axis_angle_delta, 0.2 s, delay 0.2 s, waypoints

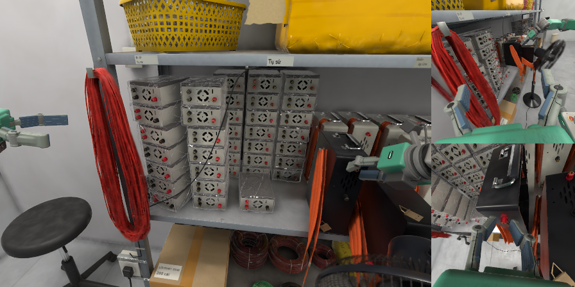R 477 -464 239, 79 1 -61, -37 -78 -50, 26. L 575 182 370, 13 -98 -17, -99 -14 5, 116. Base. Camera 132 -23 517, 88 -21 -42, -23 -97 0

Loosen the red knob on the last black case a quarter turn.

right position: -0.1 0.0 0.1; rotation: -0.89 0.24 0.40 0.5; gripper: 0.0
left position: 0.0 -0.1 0.0; rotation: -0.75 -0.67 0.00 0.1
base: 0.0 0.0 0.0
